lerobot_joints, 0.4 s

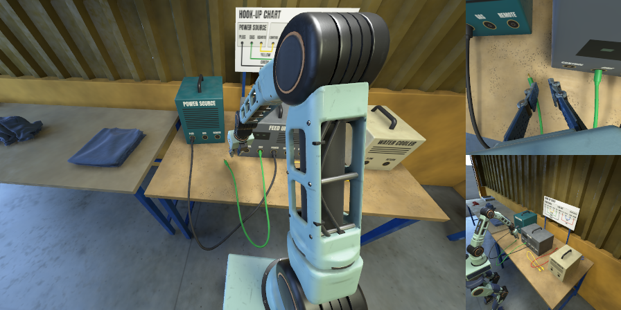R joints -17 28 2 112 3 19 -8, 552 182 99, 33 15 -93, 41 -91 0, 28. Torso joints 345. Base. Camera 0 143 662, 69 7 -72, 10 -100 0
{"j1.pos": -16.7, "j2.pos": 27.6, "j3.pos": 2.0, "j4.pos": 111.8, "j5.pos": 2.9, "j6.pos": 19.4, "j7.pos": -8.4, "grip.pos": 20, "t1.pos": 345.1, "forward.pos": 0.0, "left.pos": 0.0, "turn_left.pos": 0.0}

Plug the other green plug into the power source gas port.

{"j1.pos": -18.4, "j2.pos": 32.4, "j3.pos": 4.8, "j4.pos": 110.0, "j5.pos": 2.4, "j6.pos": 16.0, "j7.pos": -10.3, "grip.pos": 20, "t1.pos": 345.2, "forward.pos": 0.0, "left.pos": 0.0, "turn_left.pos": 0.0}
